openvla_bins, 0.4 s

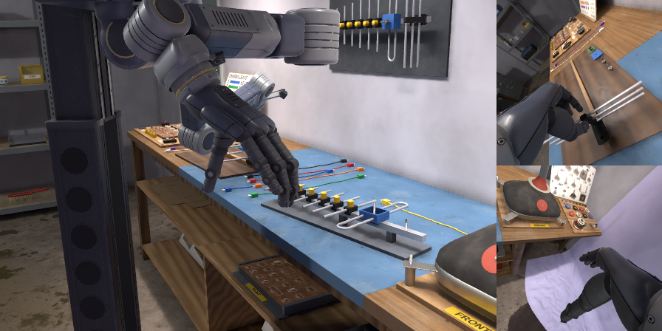R 0 30 647, 3 97 25, 91 8 -41, 96, tips 15 -12 123, 21 106 124, 4 106 125, -13 107 122, -28 104 102. L 4 -91 1768, 1 96 29, 47 25 -85, 10, tips 15 -29 125, 15 -64 125, 6 -43 75, -10 -40 66, -21 -39 60. Base. Camera 452, -4 -97 -24

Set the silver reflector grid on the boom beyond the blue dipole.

128 128 128 128 128 128 255 128 128 128 128 128 128 128 128 128 128 128 128 128 128 128 129 142 131 128 128 128 26 128 128 128 128 128 128 128 128 128 128 128 128 128 128 128 128 128 128
